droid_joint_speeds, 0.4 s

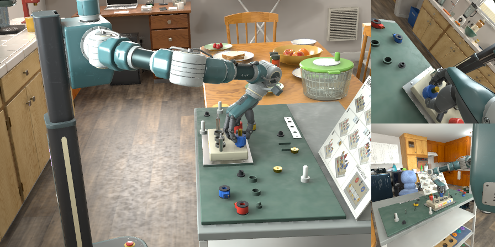R joints 86 61 -101 81 103 -110 -159, 437 -384 886, 0 0 -100, -100 0 0, 32, tips 15 23 125, 24 70 126, 6 69 126, -10 41 66, -22 39 60. Torso joints 678. Base. Camera -216 -1800 1548, 29 88 -36, 94 -33 -5

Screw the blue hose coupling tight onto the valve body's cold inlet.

[-0.10, 0.09, 0.14, -0.20, 0.37, 0.15, 0.66, 0.86, 0.007, 0.072, -0.027, -0.004, -0.029, -0.011, 0.000, -0.029, -0.017, 0.000, 0.000, -0.006, 0.002, 0.000, -0.005, 0.000, 0.000, 0.000, 0.000]
